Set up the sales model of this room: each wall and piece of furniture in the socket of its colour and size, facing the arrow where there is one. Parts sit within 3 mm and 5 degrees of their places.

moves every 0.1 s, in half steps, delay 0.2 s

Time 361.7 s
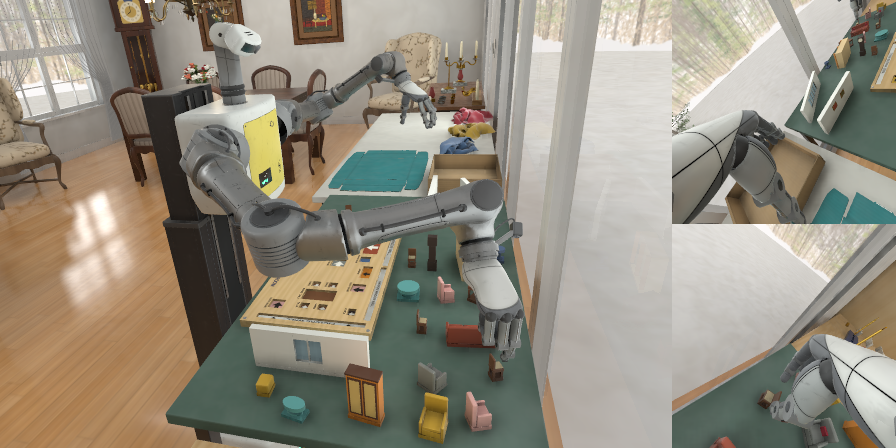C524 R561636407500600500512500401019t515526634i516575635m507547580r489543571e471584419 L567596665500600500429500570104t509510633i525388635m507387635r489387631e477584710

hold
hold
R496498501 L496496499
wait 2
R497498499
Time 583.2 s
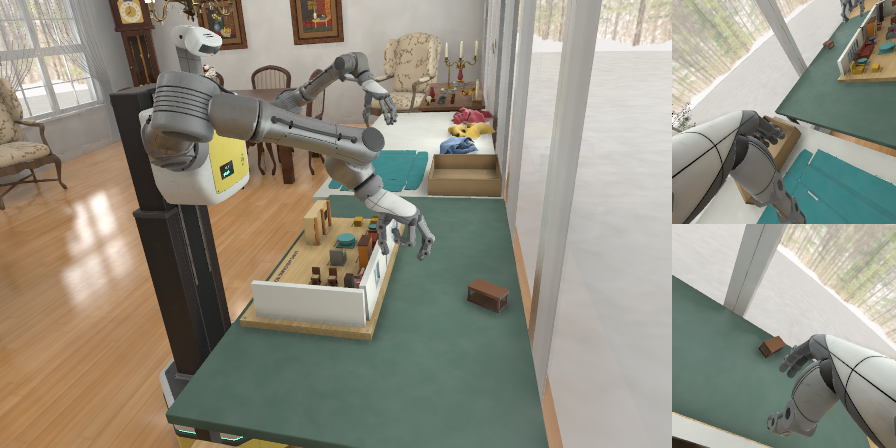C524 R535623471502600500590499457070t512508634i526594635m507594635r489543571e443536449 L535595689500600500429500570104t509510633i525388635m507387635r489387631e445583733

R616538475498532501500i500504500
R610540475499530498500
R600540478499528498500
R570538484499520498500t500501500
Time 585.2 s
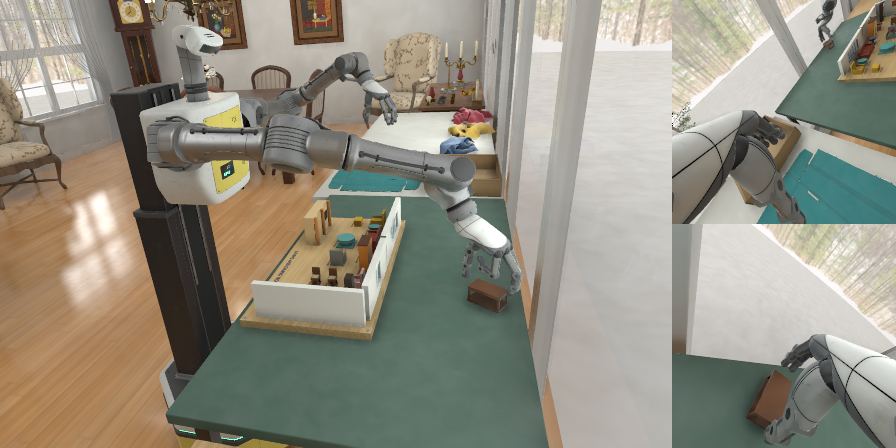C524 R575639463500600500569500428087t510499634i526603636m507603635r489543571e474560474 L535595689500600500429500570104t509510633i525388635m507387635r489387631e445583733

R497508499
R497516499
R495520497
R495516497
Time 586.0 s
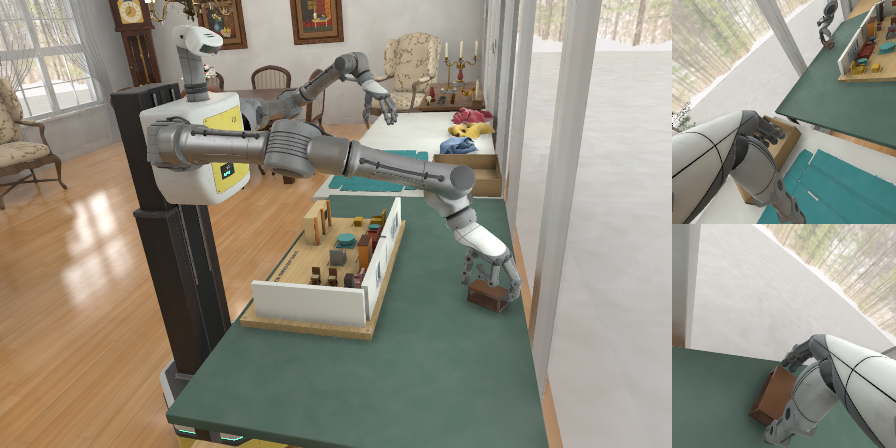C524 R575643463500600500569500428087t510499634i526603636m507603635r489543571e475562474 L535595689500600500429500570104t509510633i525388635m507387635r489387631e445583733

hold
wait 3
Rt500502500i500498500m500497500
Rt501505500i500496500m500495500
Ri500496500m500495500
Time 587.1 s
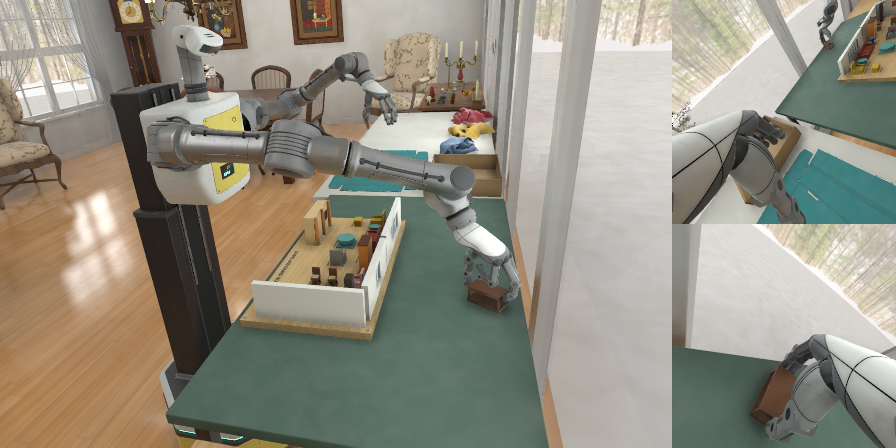C524 R575643463500600500569500428074t511505634i526596635m507595635r489543571e475562474 L535595689500600500429500570104t509510633i525388635m507387635r489387631e445583733

Rt500502500i500499500m500499500
Rt501515500i500495500m500493499r500500498
Rt502527498i499490500m500488498r500500497
R497494499t502531497i499486500m500485498r500500497
R496480499t502530497r500500497
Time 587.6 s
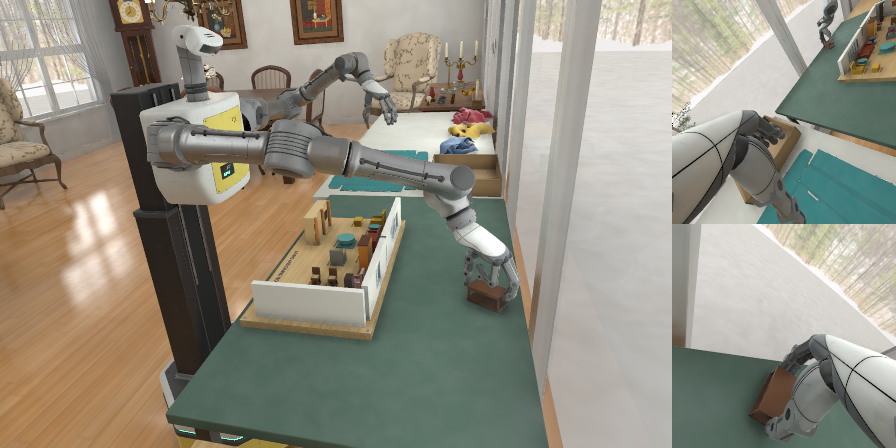C524 R575643463500600500569500428072t511507634i526595635m507595635r489543570e475562474 L535595689500600500429500570104t509510633i525388635m507387635r489387631e445583733

R485460500500498500500t502531496i499484499m499483497r500500497
R459440503500494500500t502531496r500500497
R428430506500488500500t502531496m499484498r500500497
R402430510500484500500t502531496r500501497
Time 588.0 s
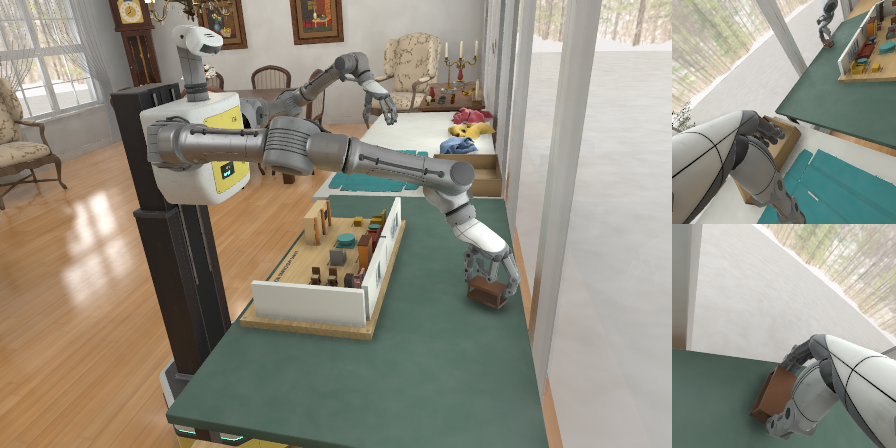C524 R571636463500600500570500429070t512508634i526594635m507594635r489544566e471555470 L535595689500600500429500570104t509510633i525388635m506387635r489387631e445583733

R389434513502482499500t502531496r500501497
R382438513501480502500t502531496e408426442
R381438515501480504500t502531496r500501498
R383438515501482504500t502531496
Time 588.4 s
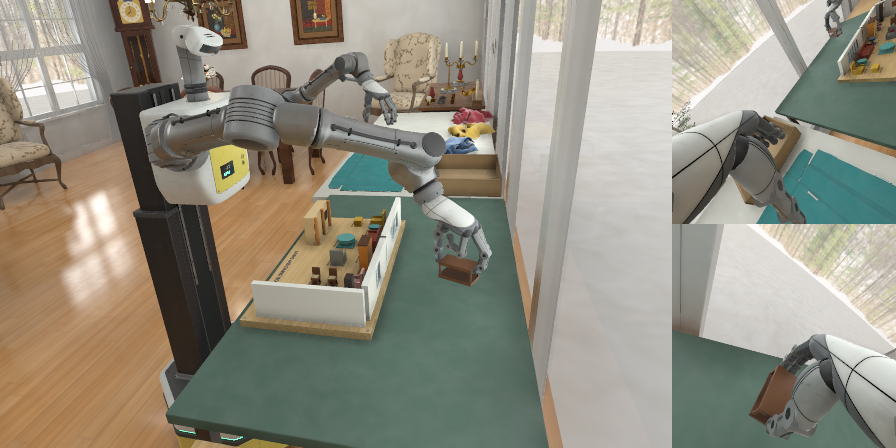C524 R553624466502600499578498437070t512508634i526594635m507594635r489544562e452537456 L535595689500600500429500570104t509510633i525388635m506387635r489387631e445583733

R385444514501482504500t502531496r500501499
R387460513501480504500t502531496r500501499
R387478513503480501500t502531496
R380490513503480501500t502531496e397496466
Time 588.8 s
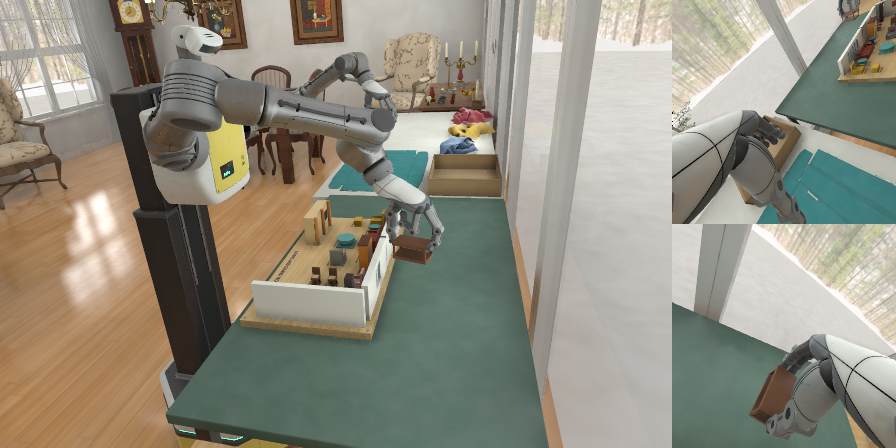C524 R528612469501600499586498449070t512508634i526594635m507594635r489546561e430528446 L535595689500600500429500570104t509510633i525388635m506387635r489387631e445583733

R380502513501480504500t502531496e400502471
R395514513501482502500t502531496e415510477
R411532510501486502500t502531496
R417560510501486502500t502531496
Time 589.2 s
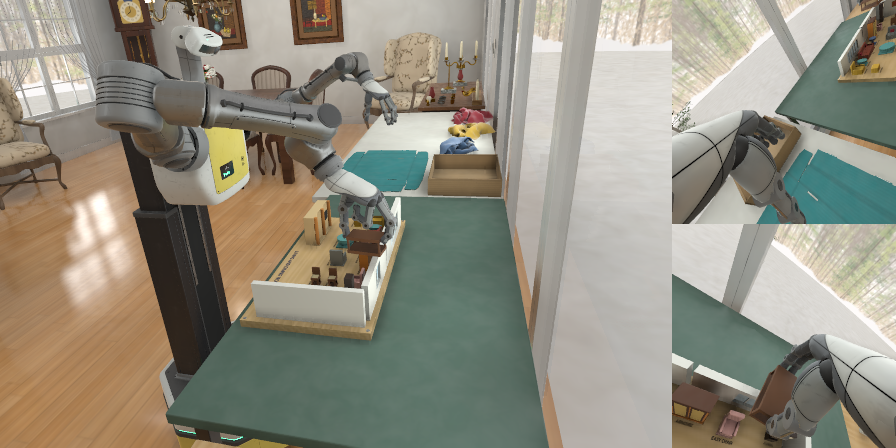C524 R502611472502600499593498463070t512508634i526594635m507594635r489546560e408529439 L535595689500600500429500570104t509510633i525388635m506387635r489387631e445583733

R419582509501486502500t502531496
R425594509501488502500t502531496
R441586506501490502500t502531496
R468566504t502531496
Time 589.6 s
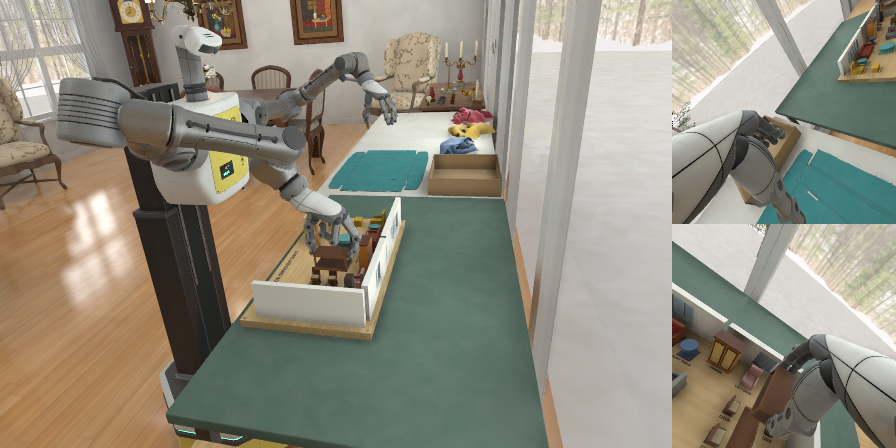C524 R487625474501600499596499471070t512508634i526594635m507594635r489546560e399535435 L535595689500600500429500570104t509510633i525388635m507387635r489387631e445583733

R488542502t501531496
Rt501531496
R498504501t501531496
Rt501531496
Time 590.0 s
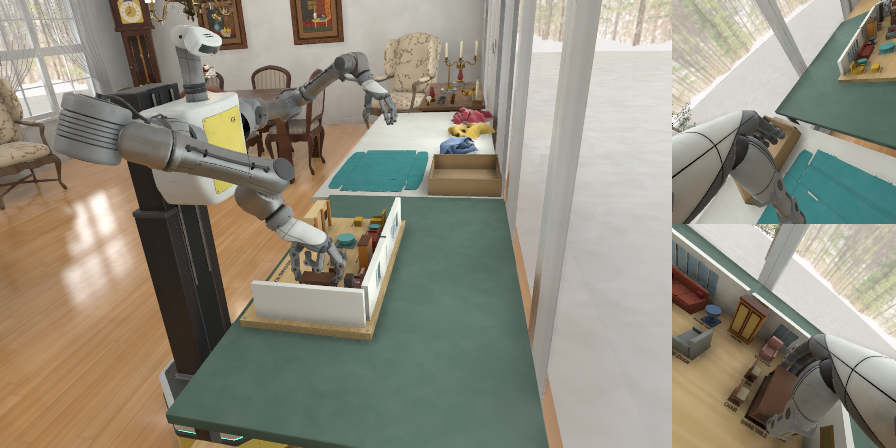C524 R481637475500600499597500474070t512507634i526594635m507594635r489546560e401538434 L535595689500600500429500570104t509510633i525388635m507387635r489387631e445583733

Rt501531496
Rt501531496
R500502500t501531496
R500504500503500501500t501531496
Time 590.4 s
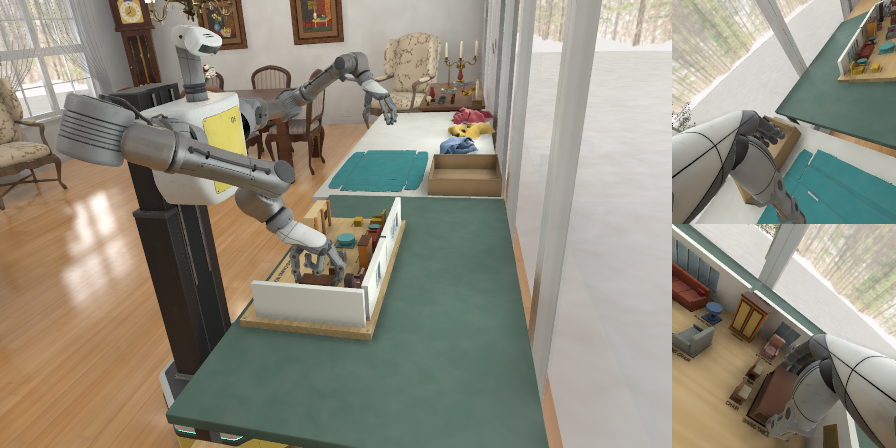C524 R481638475500600499597500474070t512507634i526594635m507594635r489546560e401538435 L535595689500600500429500570104t509510633i525388635m507387635r489387631e445583733

R500506500t501531496
R497508499t501531496e514498504
R497510499t501531496
R497510499t501531496m500485498
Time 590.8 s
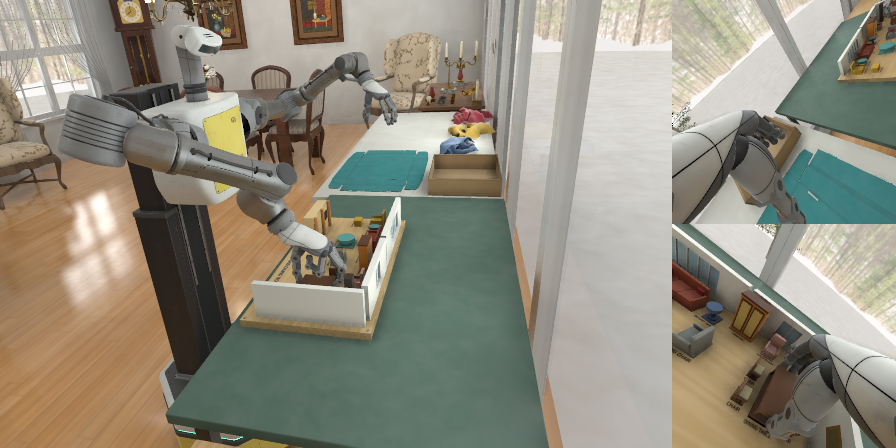C524 R481639475500600500597500474070t511507634i526593635m507594635r489546560e402538435 L535595689500600500429500570104t509510633i525388635m507387635r489387631e445583733

Rt501532496
Rt501532496
Rt501532496
Rt501532496
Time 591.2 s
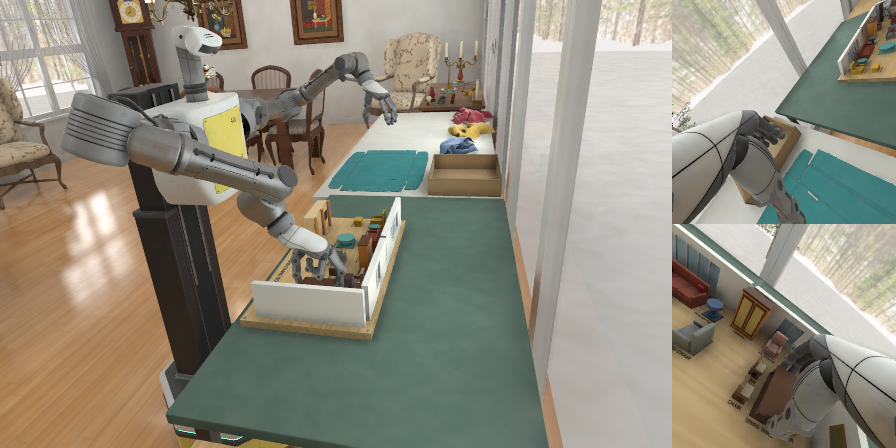C524 R481640475500600500597500474071t511507634i526594635m507594635r489546560e403538435 L535595689500600500429500570104t509510633i525388635m507387635r489387631e445583733

Rt501521499i499491500m500490499
Rt500505500i500498500m500498500
R497498499t500499500i500501500m500501500
hold
Ri500501500m500501500
Rt500499500i500501500
Rt500497500i500504500m500504500
Rt499495500i500505500m500505500r500499504
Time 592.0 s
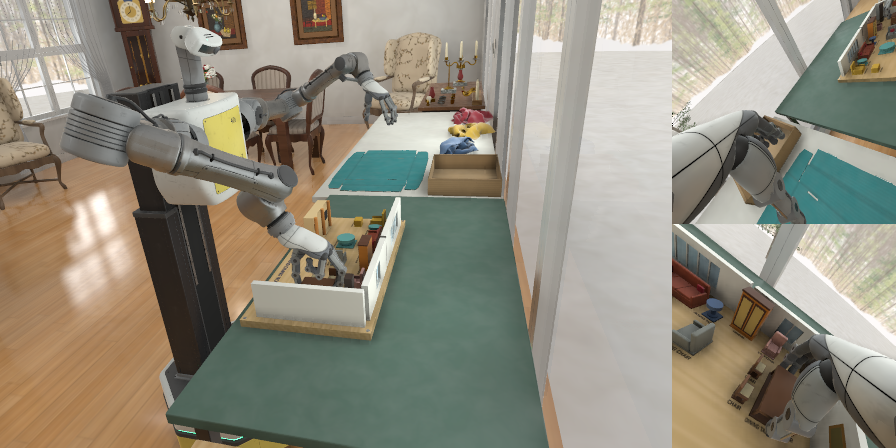C524 R481640475500600500597500474076t511504634i526596635m507596635r489546560e403538435 L535595689500600500429500570104t509510633i525388635m507387635r489387631e445583733

R498494501t500497500r500497507
R497478499m499502500r500497507
R493456492r500499506
R479430473i499500500r500500504
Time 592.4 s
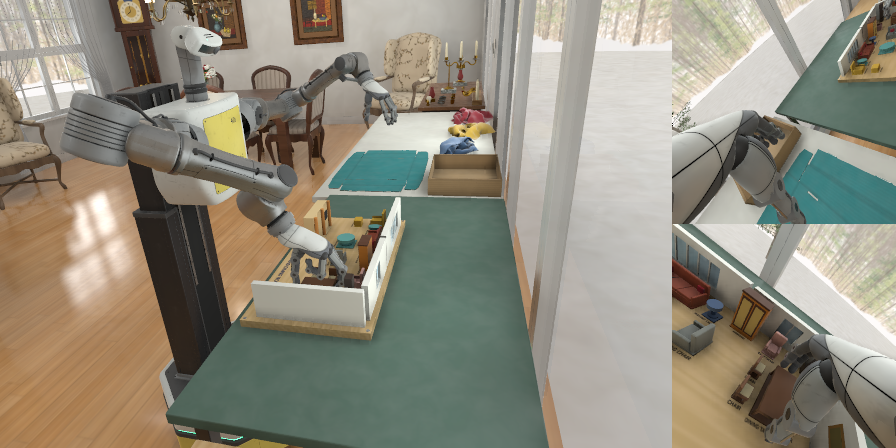C524 R481638475500600500597500474084t510501634i526600635m507600635r489543567e402538435 L535595689500600500429500570104t509510633i525388635m507387635r489387631e445583733

R461414450
R445410427r500500502
R439416415r500500501
R438420411500500500500
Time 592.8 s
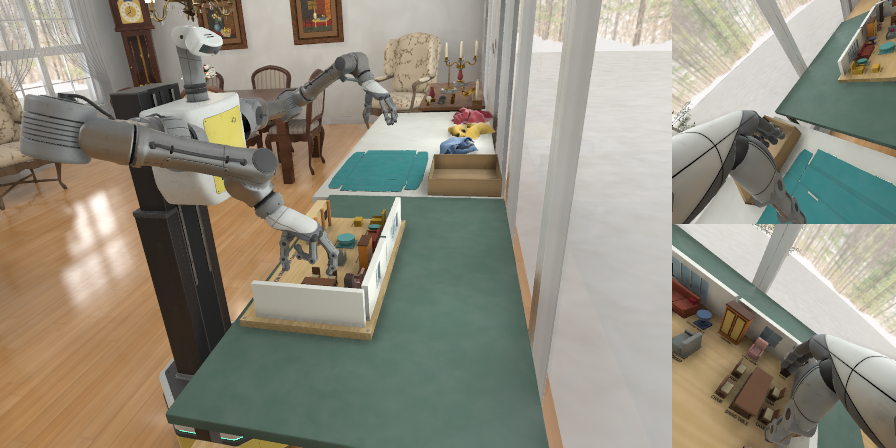C524 R473619463500600500597500474084t510501634i525600635m507601635r489543571e377539436 L535595689500600500429500570104t509510633i525388635m507387635r489387631e445583733

R443430420
R458448442
R474468464e464520512
R488486483
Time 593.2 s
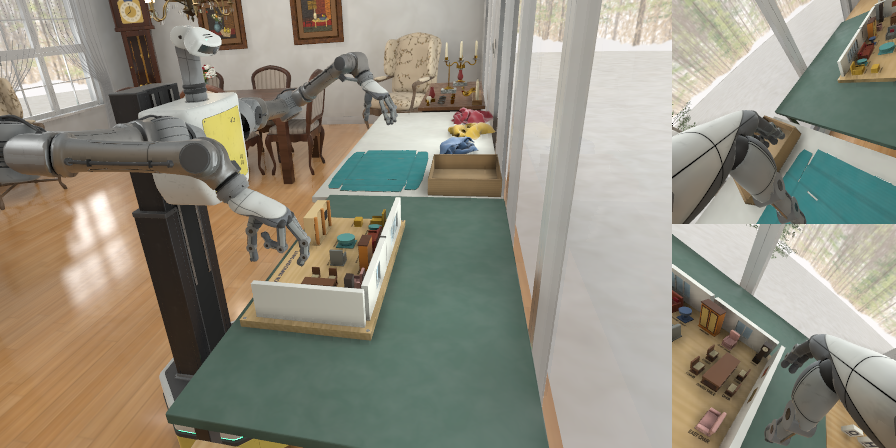C524 R463607450500600500597500474084t510501634i525600635m507601635r489543571e354546441 L535595689500600500429500570104t509510633i525388635m507387635r489387631e445583733

hold
hold
hold
hold
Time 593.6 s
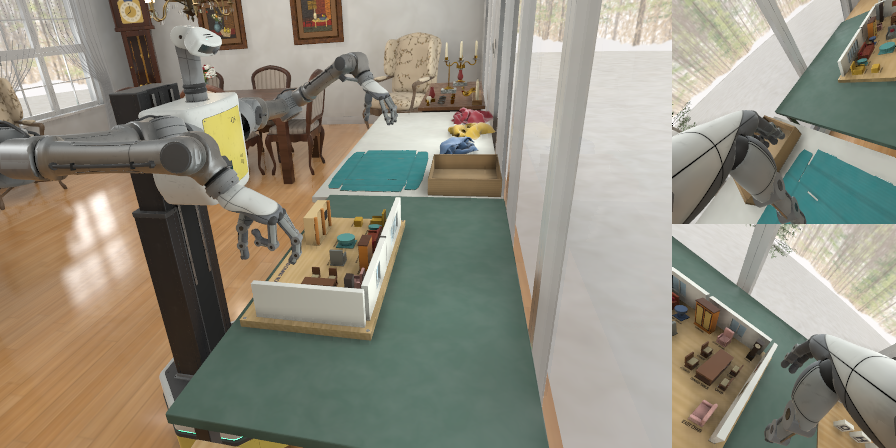C524 R462606447500600500597500474084t510501634i525600635m507601635r489543571e352548442 L535595689500600500429500570104t509510633i525388635m507387635r489387631e445583733

hold
hold
hold
hold
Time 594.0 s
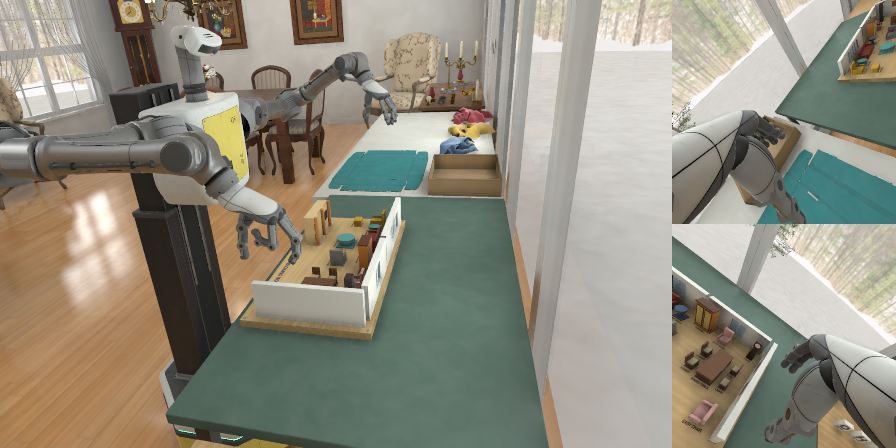C524 R462606447500600500597500474084t510501634i525600635m507601635r489543571e352548442 L535595689500600500429500570104t509510633i525388635m506387635r489387631e445583733

hold
hold
hold
hold
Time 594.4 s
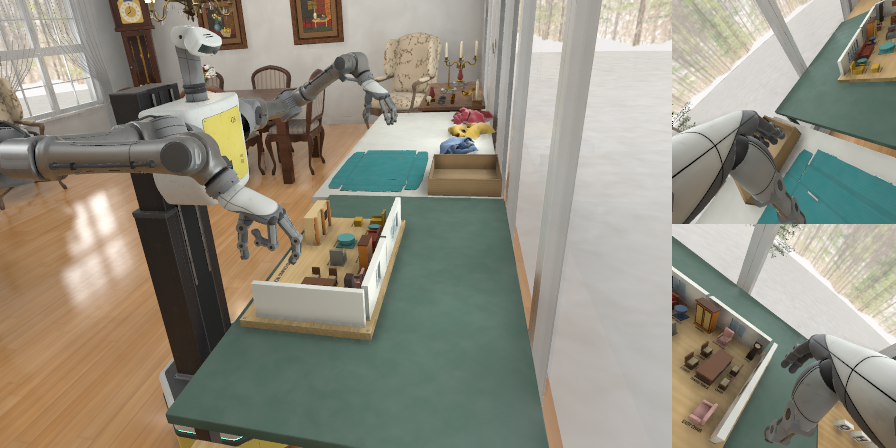C524 R462606447500600500597500474084t510501634i525600635m507601635r489543571e352548442 L535595689500600500429500570104t509510633i525388635m506387635r489387631e445583733

done
